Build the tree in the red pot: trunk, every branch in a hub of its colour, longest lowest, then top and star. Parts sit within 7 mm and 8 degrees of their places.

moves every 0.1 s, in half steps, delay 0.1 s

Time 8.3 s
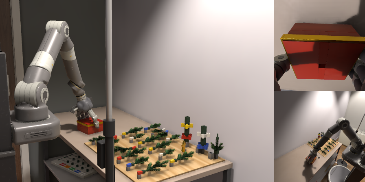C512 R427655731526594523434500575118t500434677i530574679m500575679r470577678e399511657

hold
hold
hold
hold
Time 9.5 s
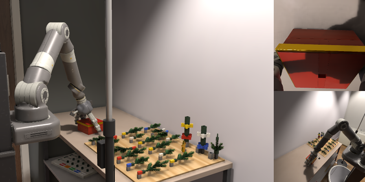C512 R427659730525594523434500575152t500409677i530621660m500590678r470618662e398513659

Ri500502498r500506495
R500490500t500508500m500499500
R500470500t500512499m500498500
R508448495t500511499
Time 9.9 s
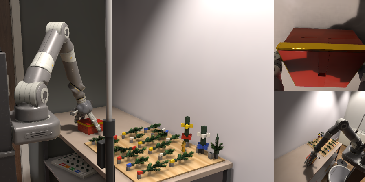C512 R427658730525594523434500575152t500412677i530623659m500591678r470624657e398513659

R523426488t500509499
R544422479501502502500t500507500
R564432471499502503500t500507500
R577446465499502503500t500505500
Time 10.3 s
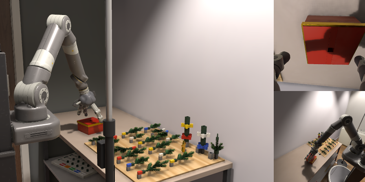C512 R434642726525594523434499575143t500424676i530622660m500590678r470625657e403504648

R584458460499504503500t500504500
R587466458t500503500
R592472458499502503500t500503499
R592478458499504503500t500503499
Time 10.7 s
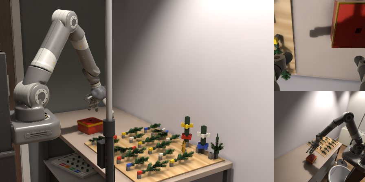C512 R453633718524594522435498576138t500429676i530622660m500590678r470625657e413499637

R592478458499504503500
R590478459499502503500t500502500
R593478457499502503500t500502500
R592478455499504503500t500503500
